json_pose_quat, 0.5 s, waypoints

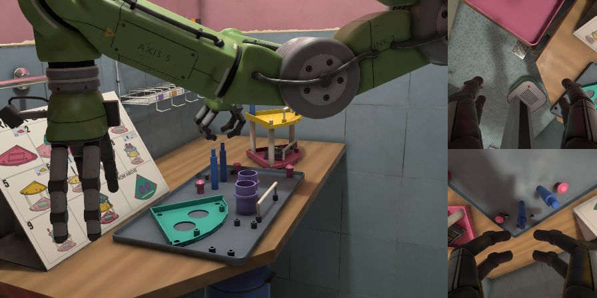R 607 -125 129, 28 -10 -95, 36 93 1, 32, tips 18 -24 131, 18 24 131, -18 23 130, -18 -24 131. L 330 452 197, 0 0 -100, 71 -70 0, 126, tips 18 74 147, 18 -74 147, -18 -74 147, -18 74 147. Base. Camera -141 731 409, 63 -73 -27, -77 -64 -4
{"right": {"position": [0.607, -0.125, 0.129], "rotation": [0.148, 0.182, 0.972, -0.025], "gripper": 0.032, "thumb": [0.018, -0.024, 0.131], "index": [0.018, 0.024, 0.131], "middle": [-0.018, 0.023, 0.130], "ring": [-0.018, -0.024, 0.131]}, "left": {"position": [0.330, 0.452, 0.197], "rotation": [0.001, 0.922, 0.388, 0.001], "gripper": 0.126, "thumb": [0.018, 0.074, 0.147], "index": [0.018, -0.074, 0.147], "middle": [-0.018, -0.074, 0.147], "ring": [-0.018, 0.074, 0.147]}, "base": [0.000, 0.000, 0.000]}

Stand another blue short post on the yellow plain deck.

{"right": {"position": [0.606, -0.126, 0.077], "rotation": [0.147, 0.181, 0.972, -0.029], "index": [0.018, 0.024, 0.130]}, "left": {"position": [0.330, 0.452, 0.196]}}
